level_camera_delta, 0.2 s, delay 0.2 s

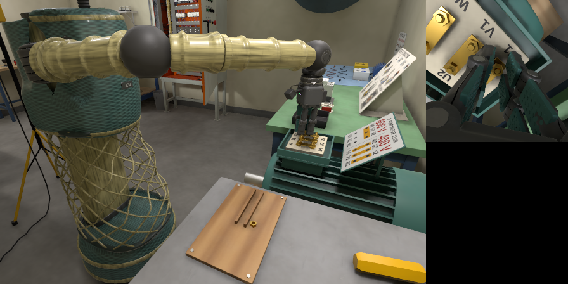R 298 330 753, 0 100 0, -1 0 100, 17. Base. Camera 420, -1 44 90, 100 3 0

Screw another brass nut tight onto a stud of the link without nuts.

R500500500500500500483
